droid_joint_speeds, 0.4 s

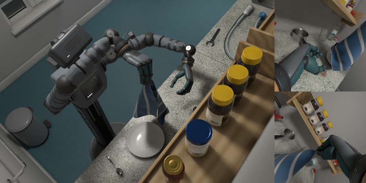R joints 145 -6 -87 69 -102 95 -129, 438 91 1358, 47 -31 -83, 88 27 39, 0, tips 15 45 124, 22 50 126, 4 44 124, -13 47 121, -28 49 110. L joints 43 72 -34 77 140 -73 -3, 441 273 1082, -25 -85 -46, -96 28 0, 36, tips 15 -21 124, 21 -73 125, 4 -73 125, -12 -73 121, -27 -75 109. Torso joints 751. Camera 866 -317 2136, -45 36 -82, 76 64 -14

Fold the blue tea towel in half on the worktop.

[0.00, 0.00, 0.00, 0.00, 0.00, 0.00, 0.00, 1.00, 0.000, 0.000, 0.000, 0.000, 0.000, 0.000, 0.000, 0.000, 0.000, 0.000, 0.000, 0.000, 0.000, 0.000, 0.000, -0.02, 0.01, 0.00, 0.01, 0.01, 0.01, 0.00, 0.62, 0.000, 0.000, 0.000, 0.000, 0.000, 0.000, 0.000, 0.000, 0.000, 0.000, 0.000, 0.000, 0.000, 0.000, 0.000, 0.000]
